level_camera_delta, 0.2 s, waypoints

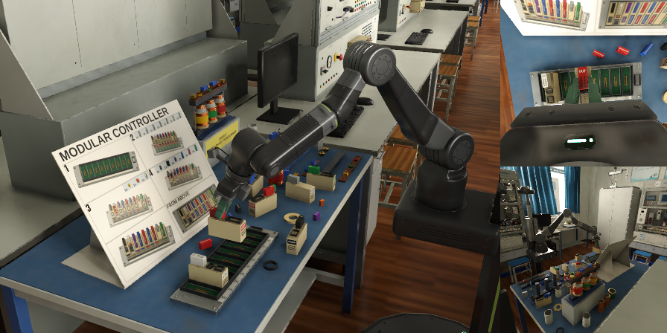R -84 718 1299, -36 92 17, 43 0 91, 15. Base. Camera 886, 0 41 91, 100 1 0

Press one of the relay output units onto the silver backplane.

R501543500500502500485 B500500500
